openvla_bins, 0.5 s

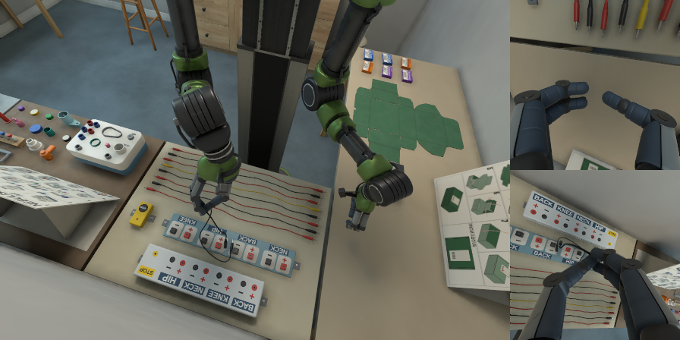R -120 85 553, -38 79 48, -88 -15 -45, 0, tips 0 -6 146, 12 3 147, -12 2 147. L 315 168 774, -14 75 65, 25 -60 75, 18, tips 0 18 130, 12 -16 130, -12 -17 131. Base. Camera 810, 6 -52 -85

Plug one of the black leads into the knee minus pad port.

183 130 115 116 152 81 0 128 128 128 128 128 128 128 128 128 128 128 128 128 128 128 36 128 128 128 128 128 128 128 128 128 128 128 128
